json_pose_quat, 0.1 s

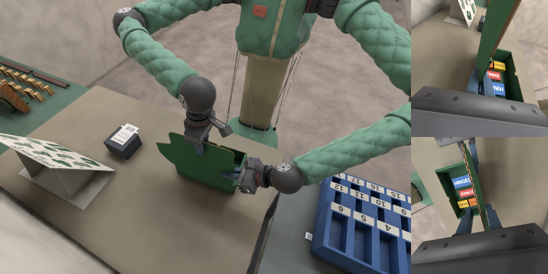R 855 -1 272, -2 0 -100, 100 3 -2, 30. L 853 82 158, 0 -87 -49, -100 -2 2, 7. Base. Camera 1186 188 781, -56 -30 -77, -43 90 -3
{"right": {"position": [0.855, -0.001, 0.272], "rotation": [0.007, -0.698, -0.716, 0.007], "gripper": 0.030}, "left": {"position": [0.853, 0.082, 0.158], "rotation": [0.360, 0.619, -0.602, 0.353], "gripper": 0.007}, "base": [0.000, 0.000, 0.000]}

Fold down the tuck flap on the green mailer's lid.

{"right": {"position": [0.836, -0.014, 0.292], "rotation": [0.008, -0.698, -0.716, 0.007]}, "left": {"position": [0.852, 0.082, 0.154], "rotation": [0.354, 0.623, -0.601, 0.353], "gripper": 0.000}, "base": [0.000, 0.000, 0.001]}
